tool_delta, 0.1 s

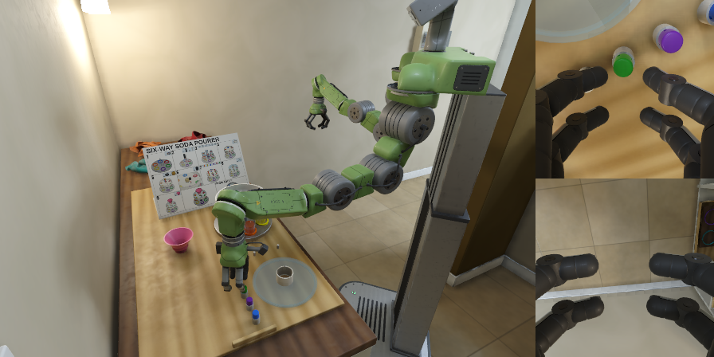R 274 525 1617, 0 100 0, -95 0 -32, 34, tips 19 -25 130, 18 25 130, -18 24 130, -18 -25 130. L -95 647 609, 0 100 0, -11 0 -99, 26, tips 19 21 147, 18 -21 147, -18 -21 146, -18 21 146. Base. Camera 719, -1 46 89, 100 1 0

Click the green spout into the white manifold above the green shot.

R500500500500500500501t500499500i500501500m500500500r500500500 L500499500500500500501t500500500i500500500m500500500r500500500 B500500500
